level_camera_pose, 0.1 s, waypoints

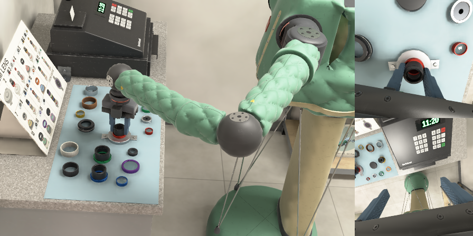R -62 742 1958, 0 100 0, 4 0 100, 110. L -104 1177 1490, 0 100 0, 96 0 -27, 37. Camera 1214, 5 60 80, 100 -8 0
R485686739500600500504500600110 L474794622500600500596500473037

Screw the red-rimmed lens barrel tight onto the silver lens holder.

L474794622500600500540500408032
